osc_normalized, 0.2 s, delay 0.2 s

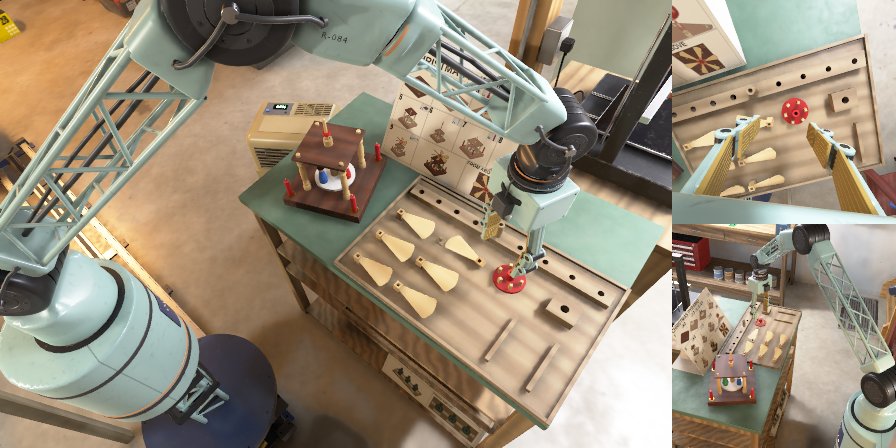R 707 -604 120, -1 1 -100, -43 -90 -1, 92. Base. Camera 194 -720 903, 36 47 -81, 66 -74 -13

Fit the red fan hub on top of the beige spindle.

[0.002, -0.026, -0.092, 0.002, 0.004, -0.027, -0.05, 0.000, 0.000, 0.000]
